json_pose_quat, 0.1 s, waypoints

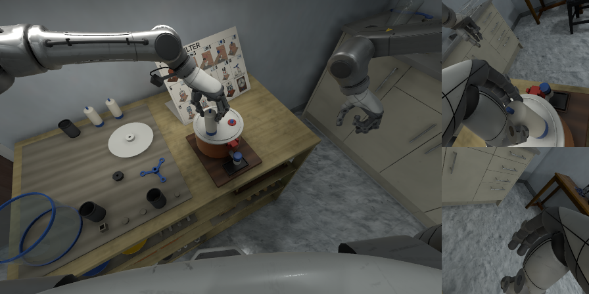R 490 -465 205, 0 0 -100, -51 -86 0, 42, tips 14 22 134, 26 79 135, 7 80 135, -11 44 71. L 555 -16 231, 0 0 -100, 31 95 0, 33, tips 15 -27 134, 26 -75 135, 7 -76 135, -11 -43 66. Base. Head -6 55. Camera 127 -9 674, 56 -6 -83, -10 -100 0
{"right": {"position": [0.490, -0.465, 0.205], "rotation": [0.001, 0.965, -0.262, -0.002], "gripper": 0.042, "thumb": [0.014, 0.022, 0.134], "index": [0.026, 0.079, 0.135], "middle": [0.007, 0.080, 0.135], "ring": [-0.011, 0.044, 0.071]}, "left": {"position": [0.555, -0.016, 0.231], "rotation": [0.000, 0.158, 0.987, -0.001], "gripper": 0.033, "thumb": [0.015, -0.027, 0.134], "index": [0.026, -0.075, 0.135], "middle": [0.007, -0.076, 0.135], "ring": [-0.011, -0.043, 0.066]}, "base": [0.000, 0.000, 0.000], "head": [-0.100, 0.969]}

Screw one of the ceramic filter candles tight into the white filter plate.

{"right": {"position": [0.490, -0.466, 0.204], "rotation": [0.004, 0.966, -0.259, -0.002], "thumb": [0.014, 0.021, 0.134], "middle": [0.006, 0.080, 0.135]}, "left": {"rotation": [-0.001, 0.360, 0.933, -0.001], "gripper": 0.018, "thumb": [0.015, -0.042, 0.130], "index": [0.024, -0.067, 0.133], "middle": [0.007, -0.069, 0.133], "ring": [-0.011, -0.044, 0.063]}, "head": [-0.100, 0.967]}
